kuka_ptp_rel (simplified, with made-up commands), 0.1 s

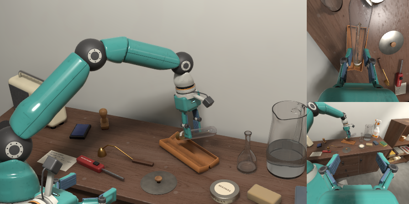R joints 10 -11 137 73 57 53, 383 -101 1161, 44 87 -23, 90 -44 3, 96. L joints 30 38 67 -8 63 110, 540 478 917, 13 -14 -98, -67 -74 1, 30. Torso joints 524. Camera 654 -871 1808, -15 86 -50, 99 14 -6

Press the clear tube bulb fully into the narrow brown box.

L: PTP_REL {A1 -0.26, A2 1.26, A3 -1.84, A4 -1.81, A5 1.57, A6 0.51}
L: GRIP(26.7)
